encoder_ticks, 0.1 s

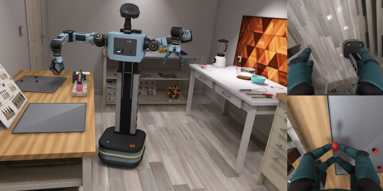R joints 47 94 -52 106 91 -84 97, 386 -471 954, 0 -1 -100, 11 -99 1, 13, tips 19 -14 131, 19 15 130, -19 7 128, -19 -6 128. L joints 0 108 15 106 112 -99 110, 388 419 1124, 0 0 -100, 0 -100 0, 112, tips 19 66 131, 19 -66 131, -19 -66 131, -19 66 131. Torso joints 707. Base. Camera 2159 451 1482, -94 -12 -33, -15 99 7
2579,3118,1455,3257,3081,1091,3147,13,19,-14,131,19,15,130,-19,7,128,-19,-6,128,2053,3275,2216,3251,3317,921,3297,112,19,66,131,19,-66,131,-19,-66,131,-19,66,131,707,0,0,2048

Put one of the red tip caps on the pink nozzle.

2659,2966,1486,3274,3027,956,3280,0,19,-7,128,19,4,126,-19,2,126,-19,-2,126,2053,3276,2216,3250,3318,920,3296,112,19,66,131,19,-66,131,-19,-66,131,-19,66,131,706,0,0,2048
